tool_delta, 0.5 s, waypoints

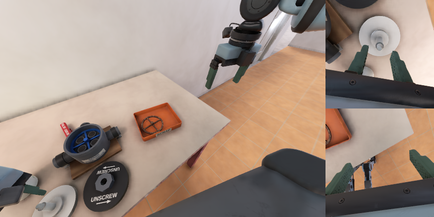R 217 214 340, 0 100 0, 95 0 31, 110. L -332 361 14, 0 100 0, -15 0 -99, 44. Base. Camera 463, 0 72 70, 100 0 0

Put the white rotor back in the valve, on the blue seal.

R500500500 L501499556
